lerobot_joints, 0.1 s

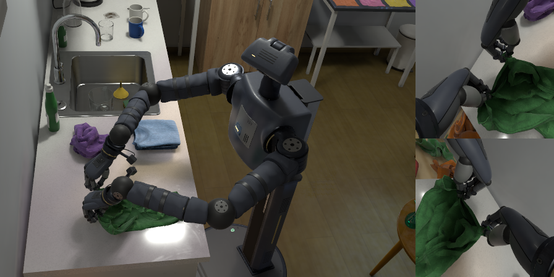R joints 72 22 -71 81 49 -71 41, 652 -52 97, -3 -1 -100, 96 27 -3, 0, tips 12 53 118, 22 57 126, 2 59 126, -13 49 121, -28 51 110. L joints 79 22 -79 65 80 -56 -4, 686 63 98, -2 2 -100, -72 70 2, 0, tips 16 -41 125, 22 -52 126, 4 -46 125, -13 -47 122, -27 -49 109. Torso joints 755. Base. Camera 917 1126 1434, -37 -65 -66, -91 41 11
{"right_j1.pos": 72.0, "right_j2.pos": 22.5, "right_j3.pos": -71.3, "right_j4.pos": 81.4, "right_j5.pos": 49.2, "right_j6.pos": -71.4, "right_j7.pos": 41.2, "right_grip.pos": 0, "right_thumb_x.pos": 11.6, "right_thumb_y.pos": 52.8, "right_thumb_z.pos": 118.3, "right_index_x.pos": 22.5, "right_index_y.pos": 57.2, "right_index_z.pos": 126.2, "right_middle_x.pos": 1.7, "right_middle_y.pos": 58.6, "right_middle_z.pos": 126.4, "right_ring_x.pos": -12.6, "right_ring_y.pos": 49.0, "right_ring_z.pos": 121.5, "right_little_x.pos": -28.0, "right_little_y.pos": 51.0, "right_little_z.pos": 109.6, "left_j1.pos": 79.2, "left_j2.pos": 22.3, "left_j3.pos": -79.2, "left_j4.pos": 64.5, "left_j5.pos": 80.4, "left_j6.pos": -56.1, "left_j7.pos": -3.7, "left_grip.pos": 0, "left_thumb_x.pos": 16.2, "left_thumb_y.pos": -40.7, "left_thumb_z.pos": 124.7, "left_index_x.pos": 21.8, "left_index_y.pos": -52.4, "left_index_z.pos": 126.3, "left_middle_x.pos": 3.5, "left_middle_y.pos": -45.8, "left_middle_z.pos": 124.7, "left_ring_x.pos": -12.6, "left_ring_y.pos": -47.2, "left_ring_z.pos": 121.9, "left_little_x.pos": -27.3, "left_little_y.pos": -48.8, "left_little_z.pos": 109.4, "t1.pos": 755.4, "forward.pos": 0.0, "left.pos": 0.0, "turn_left.pos": 0.0}

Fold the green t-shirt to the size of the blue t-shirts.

{"right_j1.pos": 72.8, "right_j2.pos": 20.3, "right_j3.pos": -72.6, "right_j4.pos": 73.8, "right_j5.pos": 51.6, "right_j6.pos": -68.6, "right_j7.pos": 37.2, "right_grip.pos": 1, "right_thumb_x.pos": 20.8, "right_thumb_y.pos": 78.7, "right_thumb_z.pos": 101.2, "right_index_x.pos": 19.5, "right_index_y.pos": 29.1, "right_index_z.pos": 113.2, "right_middle_x.pos": 4.5, "right_middle_y.pos": 43.0, "right_middle_z.pos": 118.8, "right_ring_x.pos": -12.6, "right_ring_y.pos": 48.9, "right_ring_z.pos": 121.5, "right_little_x.pos": -28.0, "right_little_y.pos": 51.0, "right_little_z.pos": 109.6, "left_j1.pos": 78.9, "left_j2.pos": 17.4, "left_j3.pos": -79.0, "left_j4.pos": 55.2, "left_j5.pos": 81.9, "left_j6.pos": -56.4, "left_j7.pos": -8.9, "left_grip.pos": 0, "left_thumb_x.pos": 21.5, "left_thumb_y.pos": -84.5, "left_thumb_z.pos": 97.1, "left_index_x.pos": 18.2, "left_index_y.pos": -24.3, "left_index_z.pos": 111.3, "left_middle_x.pos": 5.7, "left_middle_y.pos": -34.6, "left_middle_z.pos": 117.7, "left_ring_x.pos": -12.5, "left_ring_y.pos": -46.6, "left_ring_z.pos": 121.1, "left_little_x.pos": -27.1, "left_little_y.pos": -49.1, "left_little_z.pos": 109.4, "t1.pos": 755.1, "forward.pos": 0.0, "left.pos": 0.0, "turn_left.pos": 0.0}
